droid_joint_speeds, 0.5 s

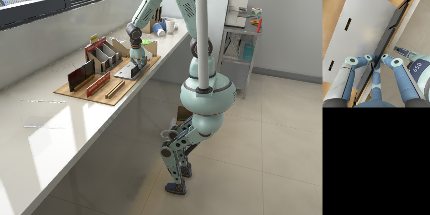R joints -16 12 128 -33 41 -137, 334 14 905, 0 -33 -94, -100 1 0, 0, tips 0 -11 145, 4 4 144, -5 4 144. Torso joints 242. Base. Camera -255 1450 1544, 25 -82 -52, -95 -32 5

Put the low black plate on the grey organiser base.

[0.01, 0.00, -0.01, 0.03, 0.01, -0.03, 0.88, 0.000, -0.025, 0.021, 0.027, 0.015, 0.033, -0.027, 0.017, 0.033, 0.000, 0.000, 0.000, 0.000]
